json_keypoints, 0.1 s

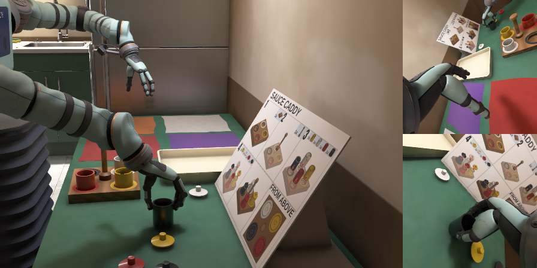R 521 -335 49, 0 0 -100, 99 10 0, 40, tips 13 10 105, 18 63 105, 4 64 105. L 439 172 201, 0 0 -100, -70 72 0, 81, tips 13 10 103, 18 -89 104, 3 -89 105. Base. Camera 531 -1219 483, 8 95 -29, 100 -8 1
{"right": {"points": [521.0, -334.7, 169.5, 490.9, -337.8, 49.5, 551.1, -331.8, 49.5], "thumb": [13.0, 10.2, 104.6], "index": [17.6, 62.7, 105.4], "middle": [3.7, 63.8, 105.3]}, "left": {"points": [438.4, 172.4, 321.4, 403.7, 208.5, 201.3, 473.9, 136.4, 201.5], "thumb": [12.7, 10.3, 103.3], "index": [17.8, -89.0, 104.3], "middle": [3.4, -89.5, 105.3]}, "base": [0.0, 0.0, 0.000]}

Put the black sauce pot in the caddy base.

{"right": {"points": [521.2, -334.4, 183.5, 498.6, -336.7, 63.5, 543.8, -332.1, 63.5], "thumb": [13.1, 18.0, 103.4], "index": [17.5, 58.3, 104.5], "middle": [3.8, 60.2, 104.5]}, "left": {"points": [438.3, 172.4, 321.5, 403.6, 208.5, 201.4, 473.8, 136.4, 201.6], "thumb": [12.7, 10.2, 103.3]}, "base": [-0.1, 0.1, 0.000]}
